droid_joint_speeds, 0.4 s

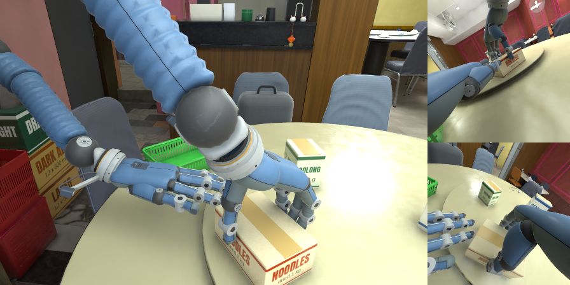R joints 122 -12 -38 112 -51 36 77, 669 -494 112, 1 5 -100, 94 -35 0, 122, tips 28 6 199, 37 154 201, 7 153 199, -22 153 194. L joints 82 5 61 88 -8 26 -70, 627 -288 6, 17 -41 -89, -55 71 -44, 43, tips 92 -165 119, 46 -224 160, 8 -245 162, -31 -231 155. Torso joints 252. Camera 275 -702 515, 69 58 -44, 64 -77 0

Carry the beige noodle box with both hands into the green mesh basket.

[0.01, 0.00, 0.00, 0.00, -0.01, 0.00, 0.00, 0.30, 0.000, 0.000, 0.000, 0.000, 0.000, 0.000, 0.000, 0.000, 0.000, 0.000, 0.000, 0.000, 0.01, -0.04, -0.01, -0.02, 0.02, 0.01, 0.01, 0.72, 0.000, 0.000, 0.000, 0.000, 0.000, 0.000, 0.000, 0.000, 0.000, 0.000, 0.000, 0.000, 0.000]
